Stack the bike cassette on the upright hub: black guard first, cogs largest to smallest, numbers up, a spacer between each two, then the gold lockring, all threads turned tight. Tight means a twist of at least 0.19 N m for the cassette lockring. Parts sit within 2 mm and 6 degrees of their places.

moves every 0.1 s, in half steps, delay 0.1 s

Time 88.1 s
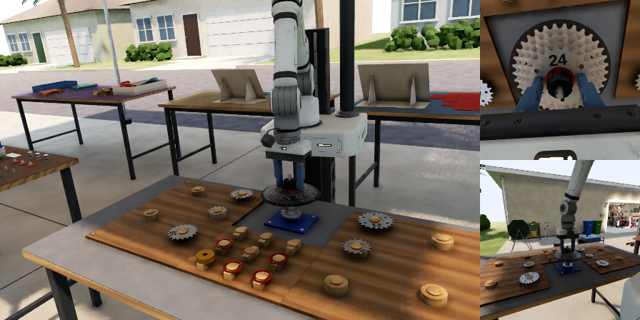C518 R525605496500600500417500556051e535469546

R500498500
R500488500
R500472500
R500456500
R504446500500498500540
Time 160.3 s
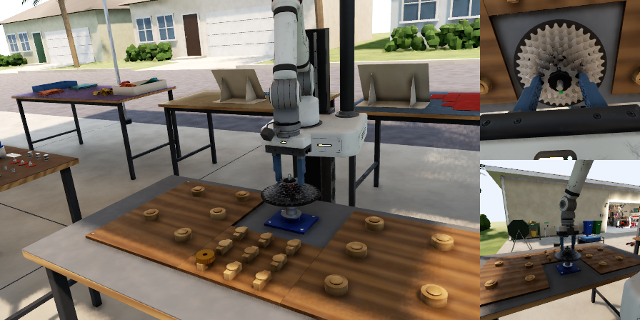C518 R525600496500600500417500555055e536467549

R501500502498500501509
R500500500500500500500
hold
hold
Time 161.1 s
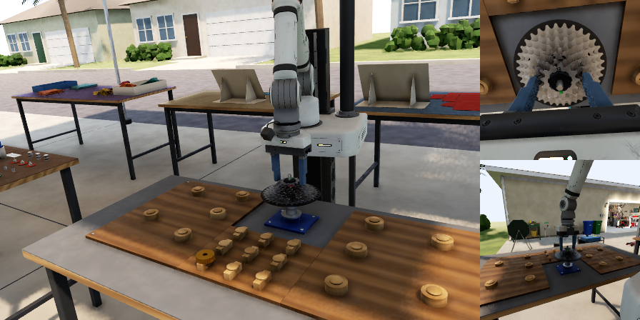C518 R525600496500600500417500555064e536466549

R459472465
R435492441
R424508429
R421516426
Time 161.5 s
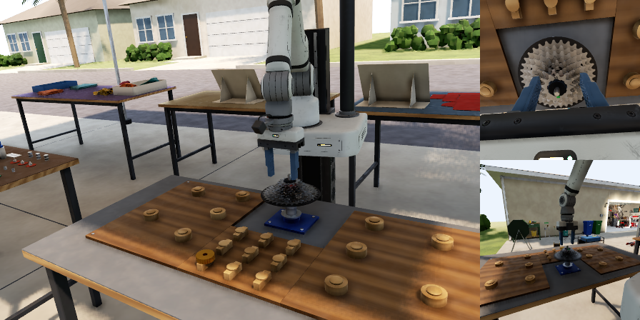C518 R519595490500600500417500556057e533467549

R419520427
R420522429
R420524429
R420528429
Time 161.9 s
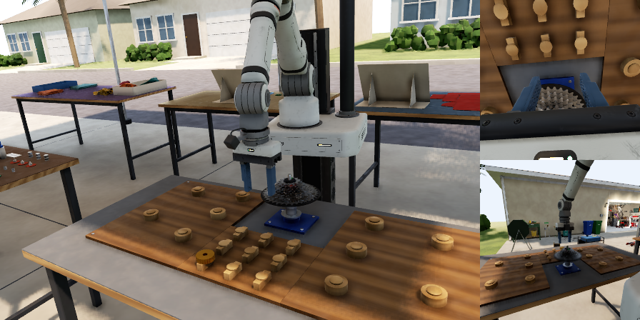C518 R503598476500600501417500556057e525477539

R422530428
R423534430498502501500
R423536432
R428540436
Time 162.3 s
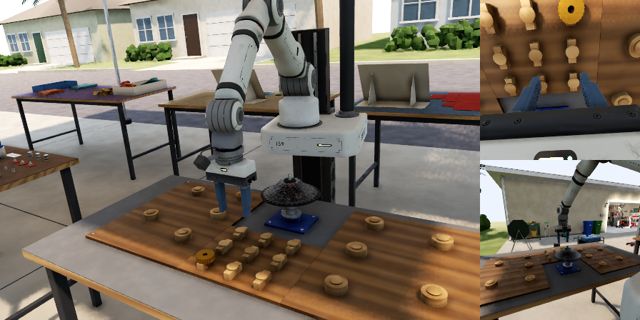C518 R487604461500600501417500556057e516491530

R435542441
R451540454
R468536469
R483526484
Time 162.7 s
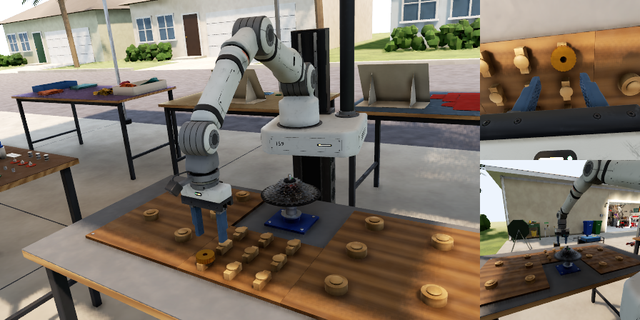C518 R474612449500600500417500556057e508509522

R493514495
hold
hold
hold
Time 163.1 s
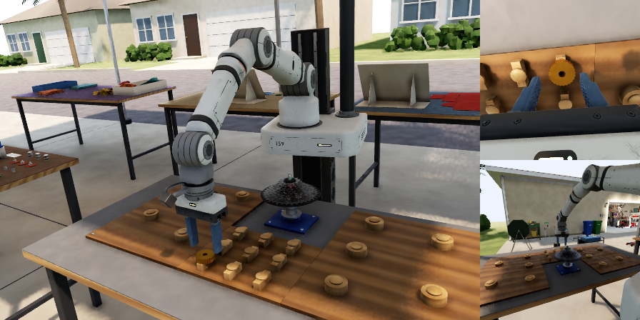C518 R471616447500600500417500556057e507514521

R496506500
R493514499
R494520501
R498522501
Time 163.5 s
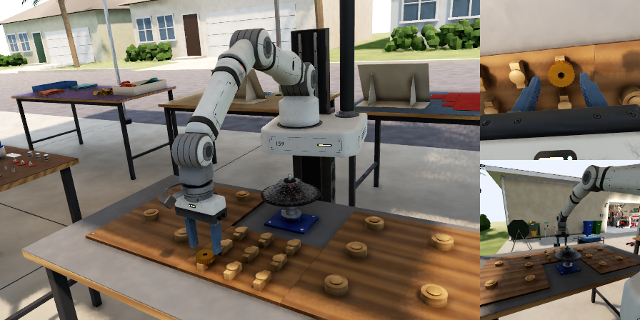C518 R471617447500600500417500556057e506515521

R500522500
R500520500
hold
R500502500
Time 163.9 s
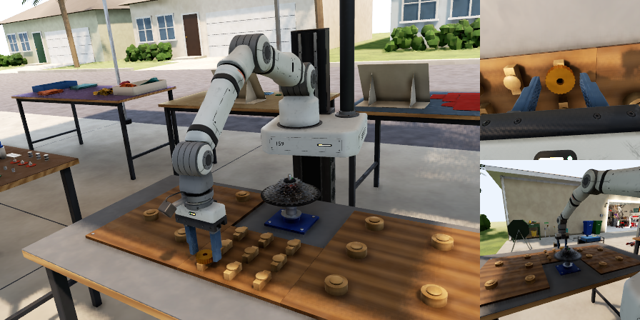C518 R470622447500600500417500556057e506518520

hold
R500500500500500500460
R500500500500500500460
R500500500500500500460
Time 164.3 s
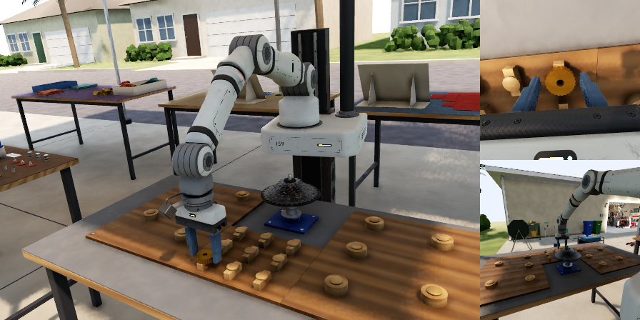C518 R470622447500600500417500556057e506518520

R500498500500500500460
R500498500500500500460
R501498502500500500490
R501500502500500500490
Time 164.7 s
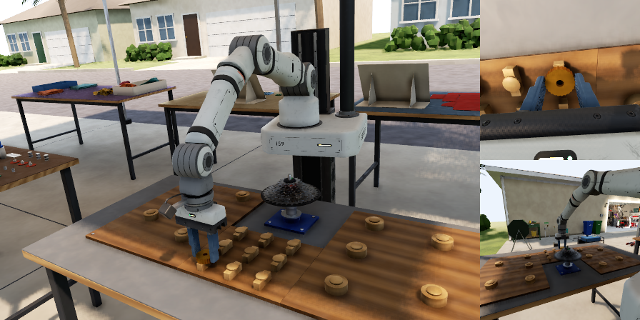C518 R470622447500600500417500556042e506518520

R500500500500500500490
hold
hold
hold
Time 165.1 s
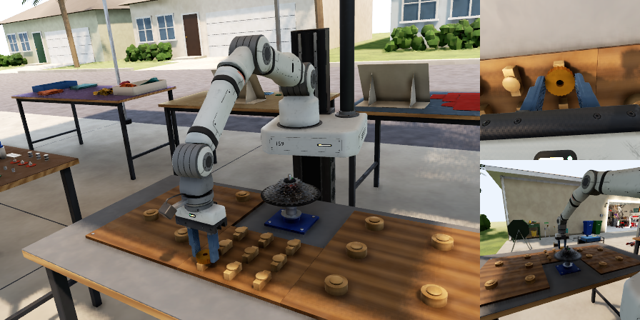C518 R470622447500600500417500556042e506518520

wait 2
R500492500
R501480502
R505458504500496500500
R510438511500492500500
R526424523500484500500
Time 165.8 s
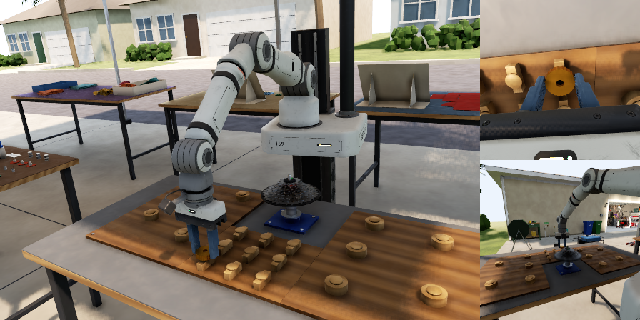C518 R471619447500600500417500556042e506515520

R542418537500476500500
R558424551500472500500
R567434559502470499500
R573446566502470499500
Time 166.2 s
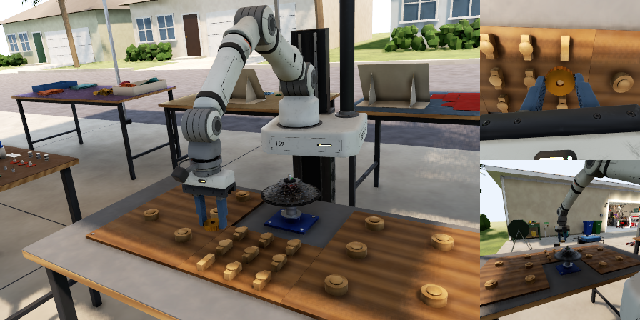C518 R478603454500600499410500543042e511498527

R576454566502470499500
R579462569500470500500
R580468571500470500500
R581476573502472499500
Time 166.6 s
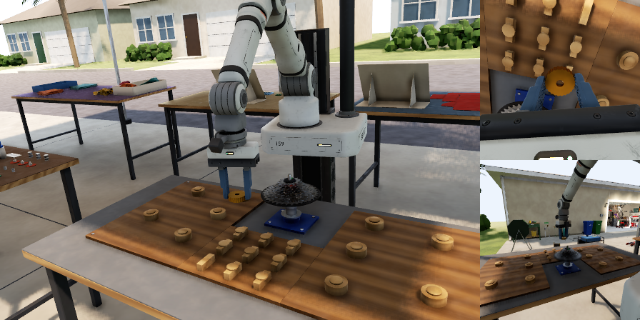C518 R493594467500600499403500523042e520481537

R582480574502472499500
R584486573502470499500
R583492572500470500500
R577500568500478500500
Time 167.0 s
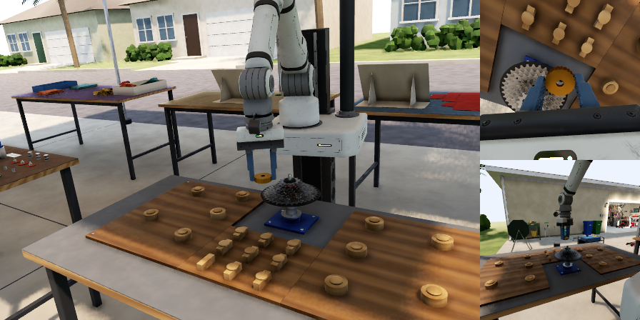C518 R507590480500600500400500506042e530469547

R567506559500484500500
R551514545
R534520530
R516516514
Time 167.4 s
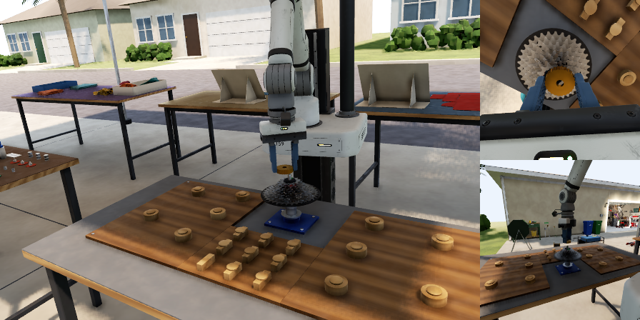C518 R523591494499600499400499490042e536463554

hold
hold
R500498500
hold
R500504500
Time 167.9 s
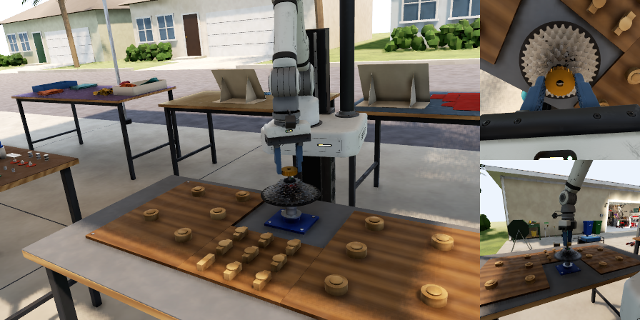C518 R525593496500600500400500491042e537463554

R500510500
R498516501
R498518501
R501516502
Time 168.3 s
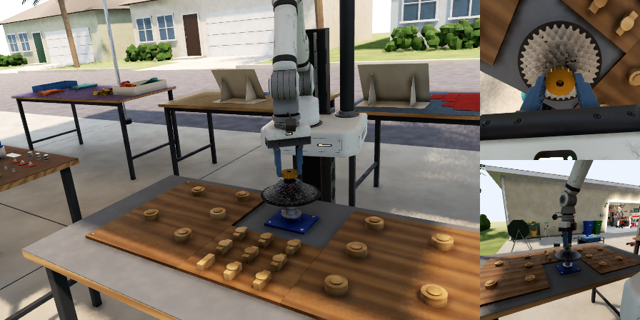C518 R525595496500600500400500491042e537464553

R501512502
R500508500
R500504500
hold
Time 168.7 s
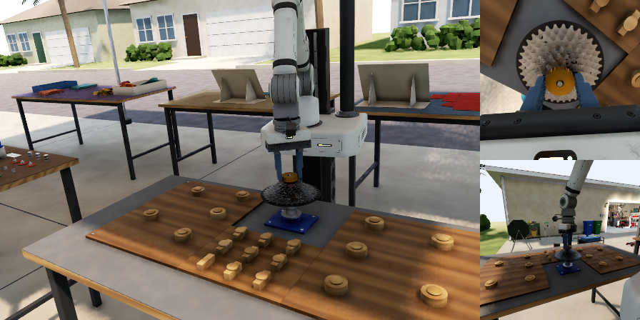C518 R525597496500600500400500491042e536465551

hold
R500502500500542500500
R500502500500584500500
R500502500502608499500
R500502500501610497500
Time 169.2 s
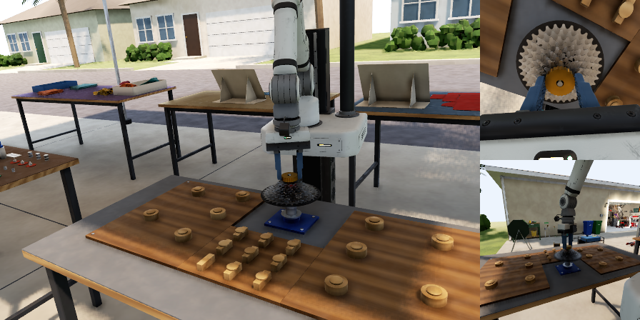C518 R525597496500600500401500517042e536465551

R500502500499610498500
R500502500500610500500
R498502501499612498500
R498502501499612498500
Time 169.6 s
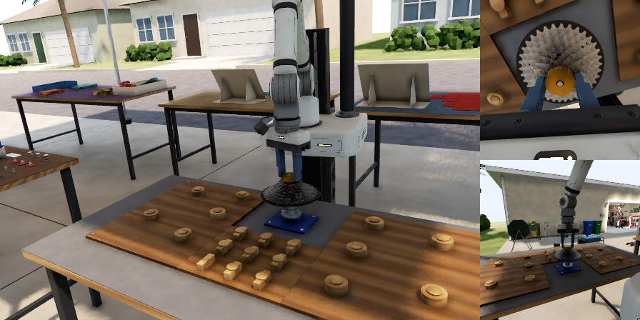C518 R525597496500600500439500579042e537465551

R498502501499612498500
R498502501500610500500
R498502501500610500500
R498502501500610500500
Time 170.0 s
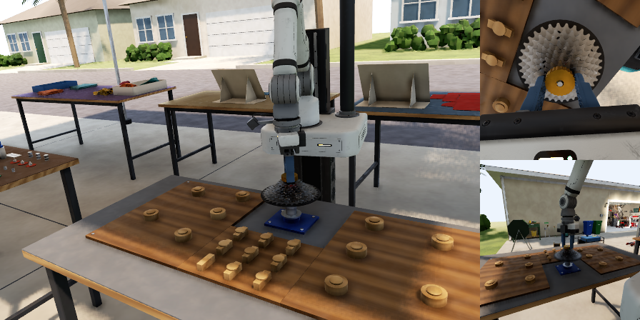C518 R525597496500600500511500599042e536465551

R498502501500612500500
R498502501500612500500
R498502501500610500500
R498502501500606500500
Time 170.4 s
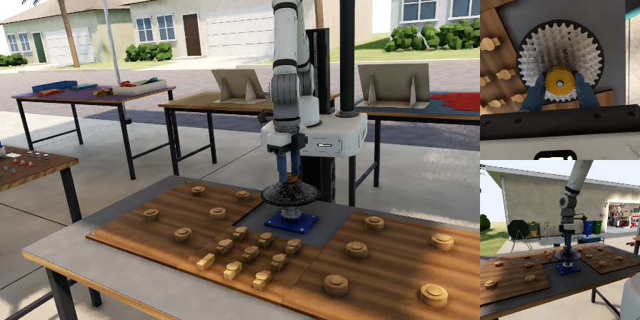C518 R525597496500600500576500565042e536465551

R498502501500590500500
R498502501499568498500
R500502500499538498500
R500502500500516500500
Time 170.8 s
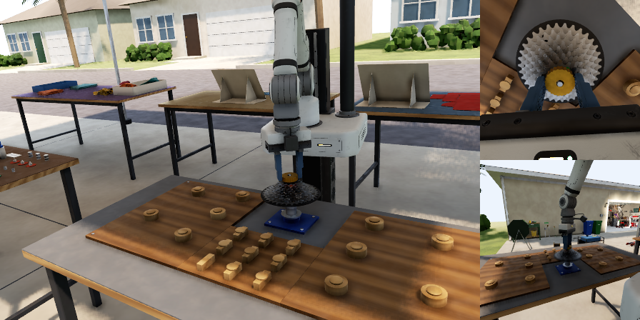C518 R525598496500600500600500509042e536465551

hold
hold
hold
R500502500500500500510
R500502500500500500508
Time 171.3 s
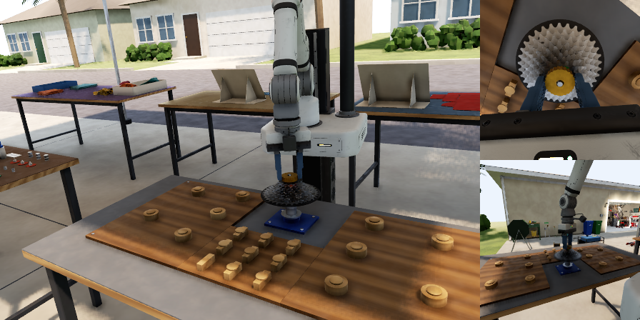C518 R525598496500600500600500502042e536465551

hold
hold
R498498501500476500500
R498498501500436500500
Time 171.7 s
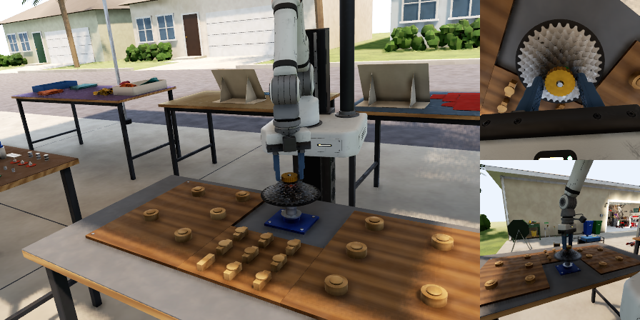C518 R525598496500600500600500502050e536466551

R500500500500402500500
R500500500500390500500
R500500500500388500500
R500498500500386500500
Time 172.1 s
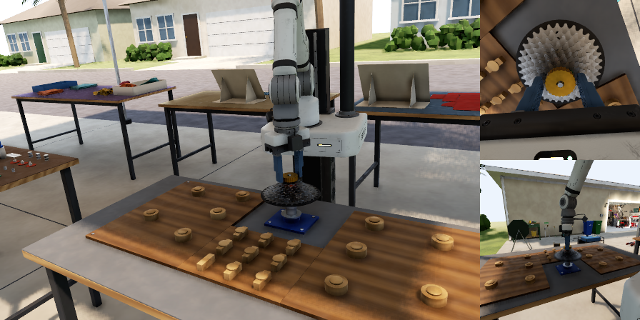C518 R525598496500600500583500555050e536466551

R500500500500386500500
R500500500500388500500
R500500500500388500500
R500498500498388501500
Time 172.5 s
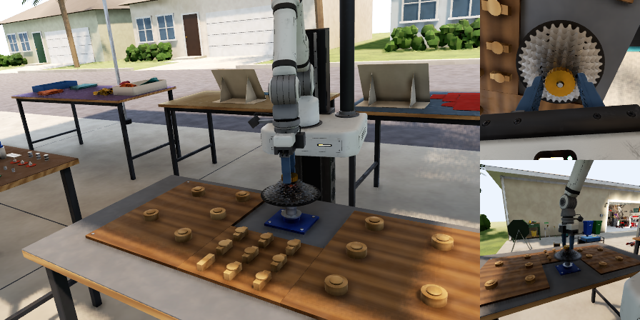C518 R525598496500600500520500598050e536466551

R500500500498386501500
R501500502501386502500
R501500502501388502500
R500500500500388500500
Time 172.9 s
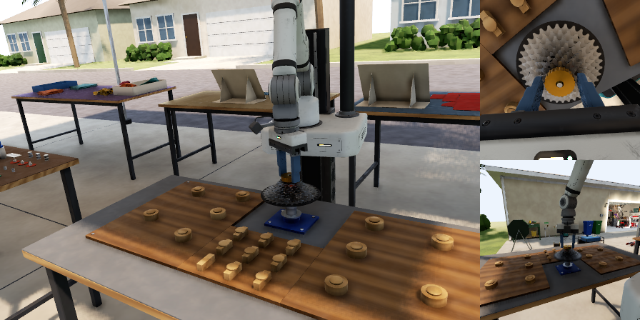C518 R525598496500600500445500584050e536466551

R500500500500388500500
R500500500500388500500
R500500500500386500500
R500498500500386500500
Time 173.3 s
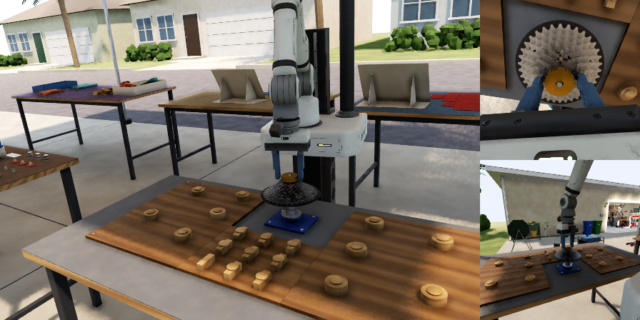C518 R525598496500600500402500522050e536466551

R500498500498388501500
R500500500498388501500
R500500500501388502500
R500500500501386502500
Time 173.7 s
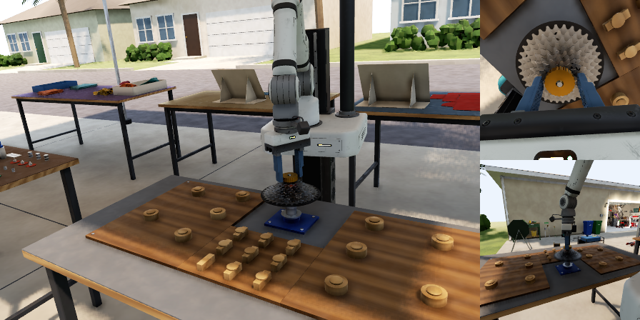C518 R525598496500600500415500447050e536465551

R500500500500388500500
R501500502500388500500
R498500501498388501500
R500500500498386501500
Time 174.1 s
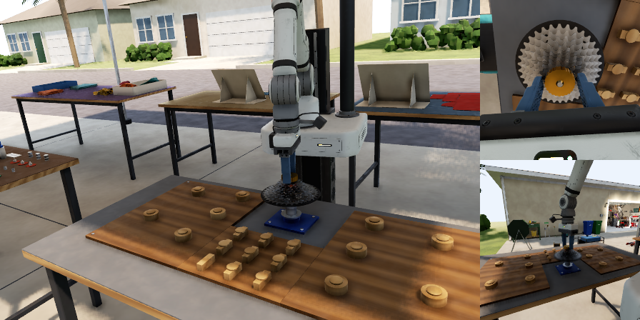C518 R525598496500600500477500403050e536466551

R500498500500388500500
R500498500500388500500
R500500500500388500500
R500500500500386500500
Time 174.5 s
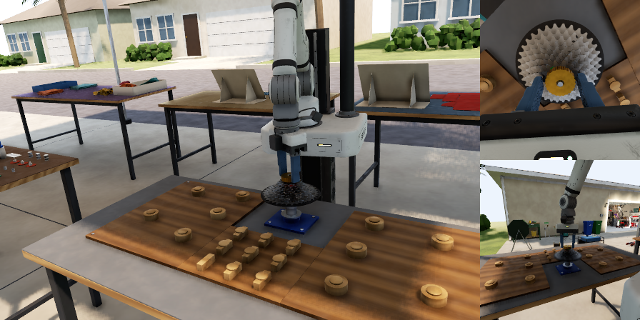C518 R525598496500600500552500415050e536466551

R500500500500410500500
R500500500498452501500
hold
hold
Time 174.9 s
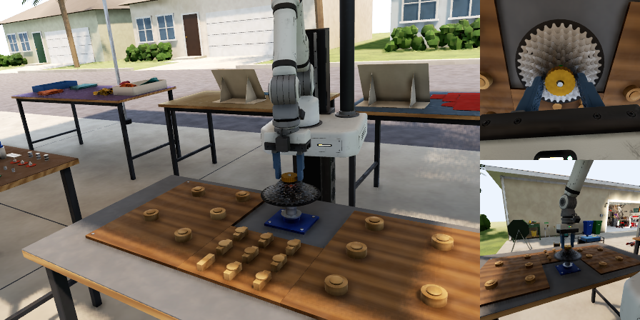C518 R525598496500600500591500459050e536466551

R500498500500500500481
hold
R500500500
hold
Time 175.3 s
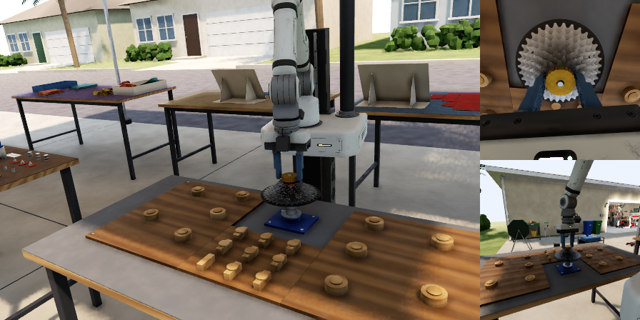C518 R525598496500600499592500460043e536465551

hold
hold
R499500503500508500500
R499500503500546500500
R501500502502586499500
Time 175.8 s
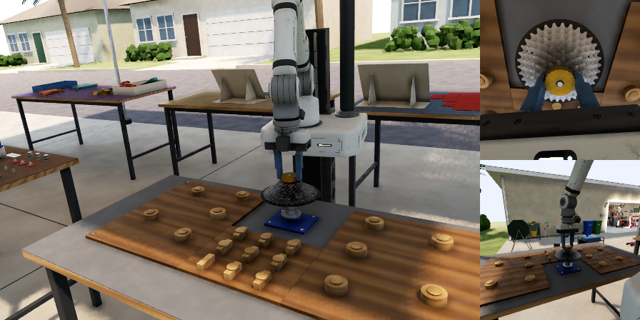C518 R525598496500600499590500456042e536465551

R501500502502612499500
R500500500502616499500
R500500500500616500500
R500500500500618500500
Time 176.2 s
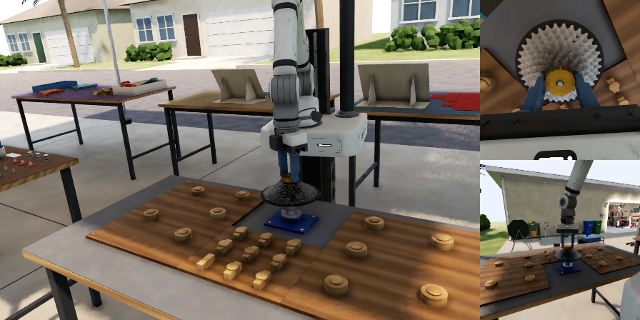C518 R525598496500600500536500407042e536465551

R500500500500618500500
R500500500499618498500
R500500500499616498500
R500500500499616498500
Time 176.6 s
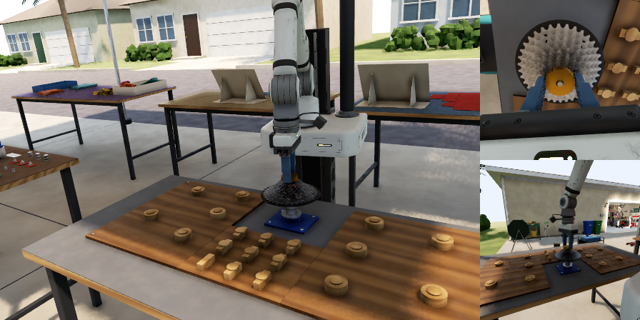C518 R525598496500600500466500406042e536465551

R500500500500616500500
R500500500500618500500
R500500500499618498500
R500500500499618498500
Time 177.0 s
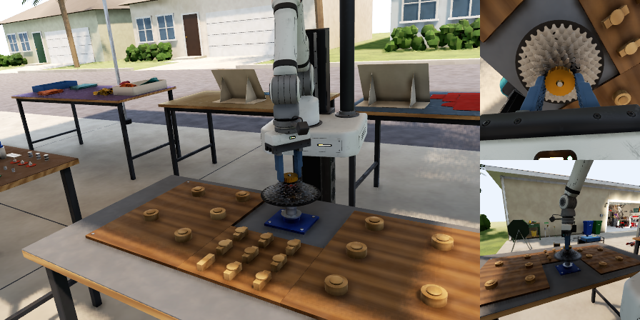C518 R525598496500600500405499468042e536465551

R500500500501616497500
R500500500501616497500
R500500500499616498500
R500500500499618498500
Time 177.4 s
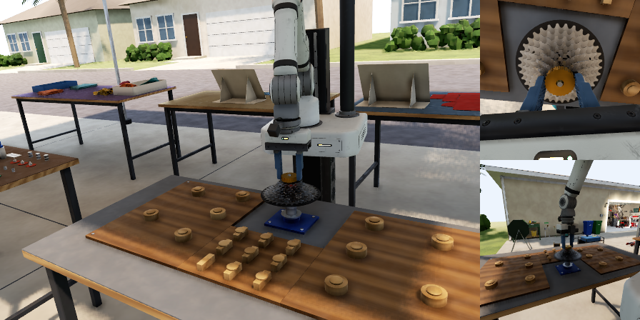C518 R525598496499600500411499546042e536466551

R500500500499618498500
R498500501499618498500
R498500501499616498500
R498500501499616498500
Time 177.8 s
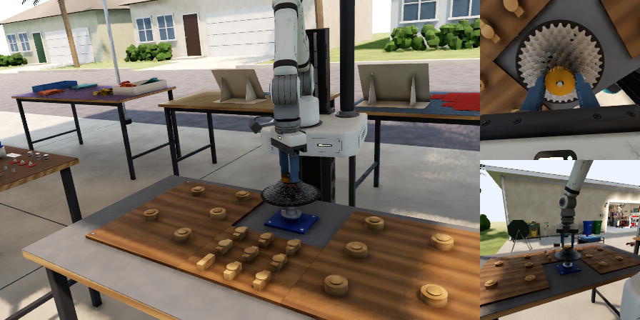C518 R525598496500600500463499593042e536466550

R498500501497618499500
R498500501498618501500
R498500501500618500500
R498500501500616500500
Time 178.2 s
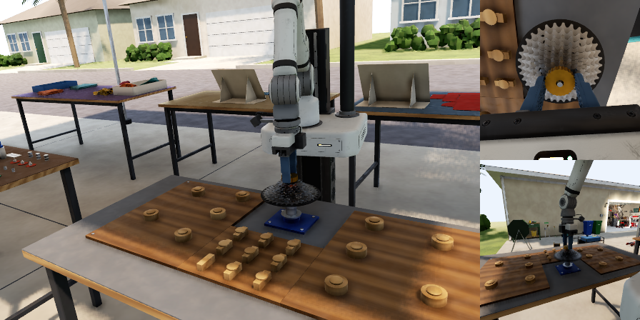C518 R525598496500600500551500586042e536466551

R498498501500616500500
R498498501500612500500
R498498501500596500500
R498498501500570500500
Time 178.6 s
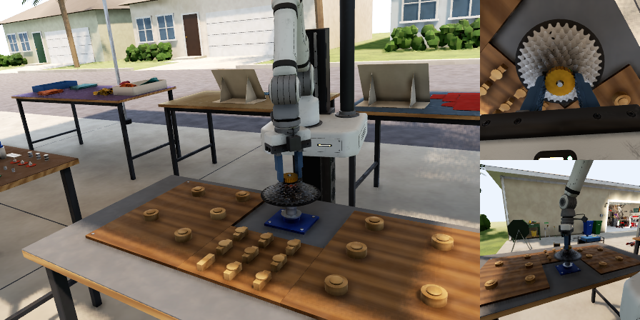C518 R525598496500600500597500525042e536466551

R498498501500538500500
R498498501500516500500
hold
hold
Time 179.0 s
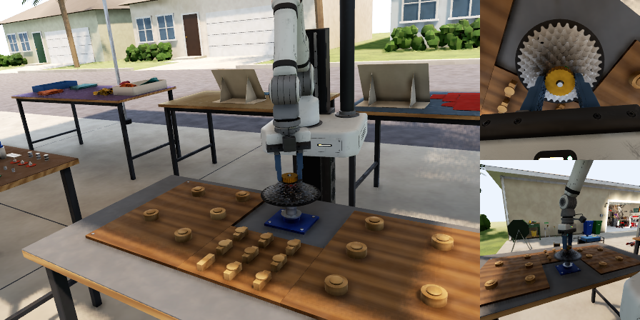C518 R525598496500600500600500501042e536466551

R498498501500498500510
R498498501500498500508
hold
hold
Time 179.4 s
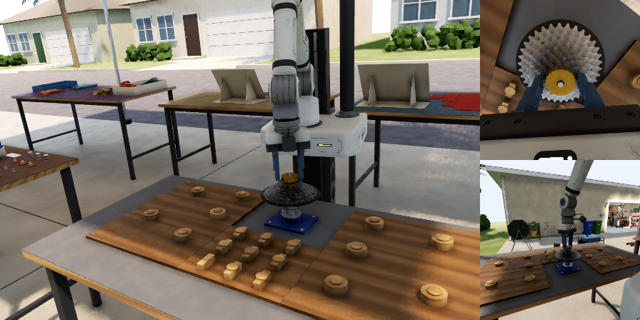C518 R525598496500600500600500501050e536466551

R502500499500492500500
R501500502500456500500
R501500502500416500500
R500500500500392500500
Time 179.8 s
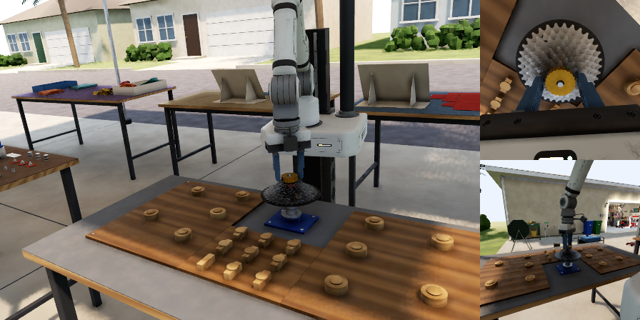C518 R525598496500600500598500520050e536466551

R500500500500388500500
R500500500500388500500
R500500500498388501500
R500498500498388501500
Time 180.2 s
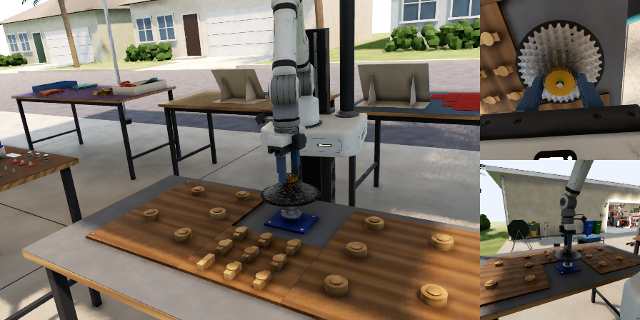C518 R525598496500600500556500583050e536466551

R500500500500388500500
R500500500501386502500
R500500500501386502500
R500498500500388500500
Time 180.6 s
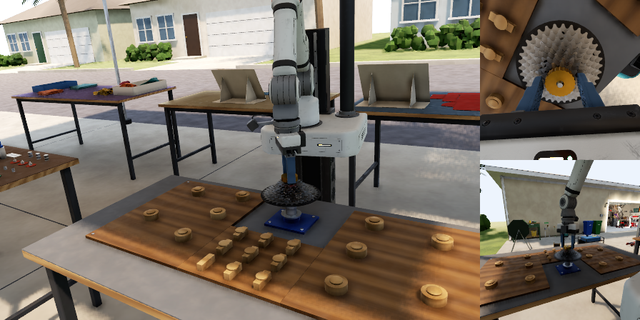C518 R525598496500600500482500598050e536466551

R501498502500388500500
R500500500500388500500
R500500500500386500500
R500500500500388500500
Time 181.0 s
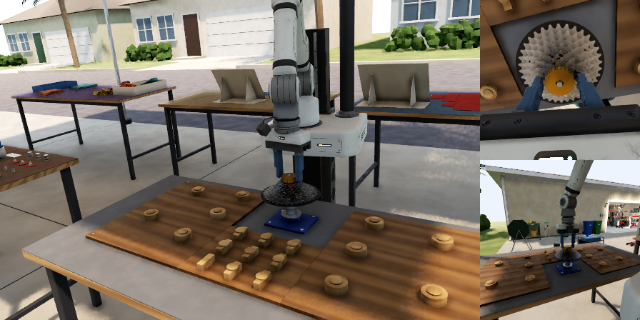C518 R525598496500600500418500557050e536465551

R500500500498388501500
R500500500498388501500
R500500500501386502500
R498500501501386502500
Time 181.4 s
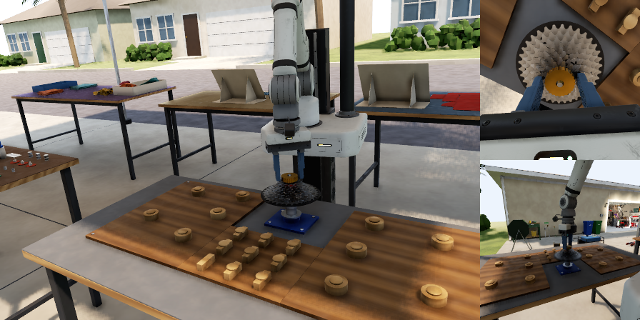C518 R525598496500600499401500484050e536465551

R500500500500386500500
R501498502500388500500
R500498500500388500500
R500500500498388501500
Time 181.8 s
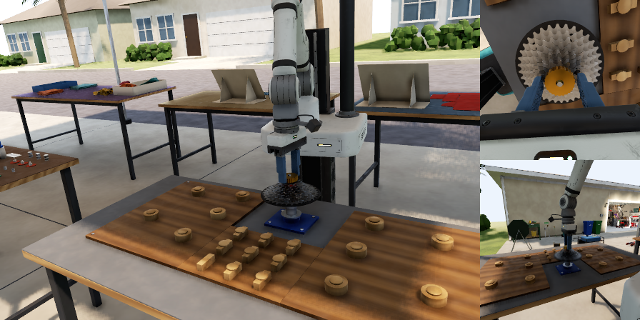C518 R525598496500600500442500419050e536466551

R500500500498388501500
R500500500500388500500
R500500500501386502500
R500500500501386502500
